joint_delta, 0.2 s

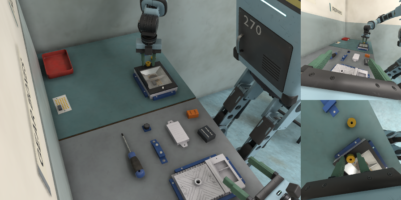R joints 84 68 -100 115 68 -66 -11, 362 -348 54, 0 0 -100, -90 44 0, 35. L joints 9 47 5 91 -46 77 -101, 395 334 184, 27 -96 -7, -95 -25 -16, 110. Torso joints 479. Base. Camera 801 574 873, -31 -62 -72, -91 42 2

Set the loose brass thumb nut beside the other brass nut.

R474499530499495490783500 L500499499499500500499500
